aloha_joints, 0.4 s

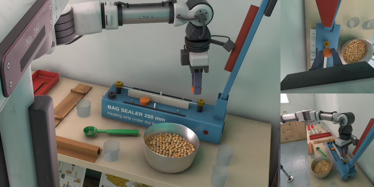R joints 9 93 86 73 -93 -88 5, 674 -466 152, 0 -12 -99, -100 -5 1, 29. Torso joints 603. Base. Camera -300 -310 710, 85 0 -52, 4 -100 7
[0.154, 1.623, 1.506, 1.274, -1.622, -1.533, 0.091, 0.26, 0.603, 0.000, 0.000, 0.000]

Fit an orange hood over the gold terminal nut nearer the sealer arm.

[0.201, 1.592, 1.513, 1.204, -1.620, -1.503, 0.427, 0.00, 0.606, 0.000, 0.000, 0.000]
